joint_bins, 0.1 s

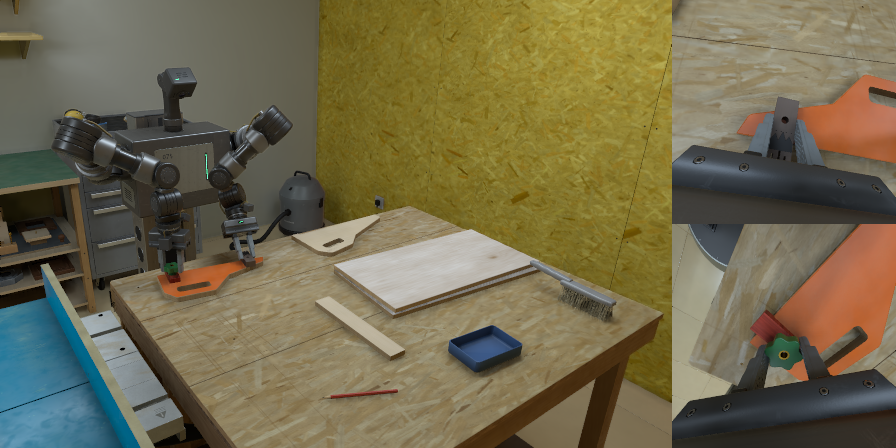R joints 121 25 -126 124 -58 12 -132, 444 -201 53, 1 0 -100, 70 71 0, 42. L joints 117 -8 -124 131 -68 -36 37, 472 37 42, 64 -13 -76, -20 -98 0, 30. Torso joints 654. Base. Camera 1880 -760 808, -71 59 -38, 63 78 4

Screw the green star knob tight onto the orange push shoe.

128 128 128 128 128 128 131 7 128 128 128 128 128 128 128 0 128 128 128 128
